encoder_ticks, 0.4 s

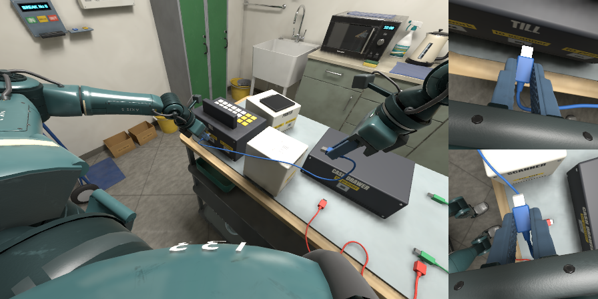R joints 106 34 -99 100 -74 66 -10, 475 -49 254, 11 35 -93, 96 -27 1, 17. L joints 92 73 -113 103 -106 40 22, 512 367 97, 49 -14 -86, -26 -96 1, 17. Torso joints 479. Base. Head 30 45. Camera 100 40 540, 61 35 -71, 50 -87 0
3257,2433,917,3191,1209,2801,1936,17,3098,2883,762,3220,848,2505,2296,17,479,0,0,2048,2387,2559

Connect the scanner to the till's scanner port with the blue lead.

3257,2433,917,3190,1209,2801,1936,7,3075,2872,758,3200,841,2478,2294,9,479,0,0,2048,2386,2559
